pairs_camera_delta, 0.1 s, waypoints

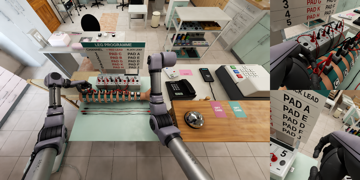R 111 -137 665, -21 53 82, 5 -83 55, 9, tips 16 29 108, 22 63 109, 5 43 74, -11 40 66, -27 38 59. L -355 13 699, 49 72 49, -43 69 -58, 0, tips 15 -36 108, 22 -56 109, 5 -45 63, -12 -43 56, -28 -41 51. Base. Head 0 60. Camera 1579, 0 -50 -87

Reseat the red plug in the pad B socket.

R: position x=+0 y=+1 z=+0 rotation rx=+0.0 ry=-0.3 rz=+0.0 grip=+1 thumb thumb_x=+0 thumb_y=+0 thumb_z=+0 index index_x=+0 index_y=+0 index_z=+0 middle middle_x=+0 middle_y=+0 middle_z=-1 ring ring_x=+0 ring_y=+0 ring_z=+0 little little_x=+0 little_y=+0 little_z=+0 | L: position x=+2 y=+7 z=+6 rotation rx=-0.2 ry=+0.4 rz=+0.1 grip=+1 thumb thumb_x=+5 thumb_y=-19 thumb_z=-10 index index_x=-1 index_y=+19 index_z=-14 middle middle_x=+0 middle_y=+0 middle_z=+1 ring ring_x=+0 ring_y=+0 ring_z=+0 little little_x=+0 little_y=+0 little_z=+0 | base forward=+0 left=+0 turn_left=+0.0 | head pan=+0.2 tilt=+0.0
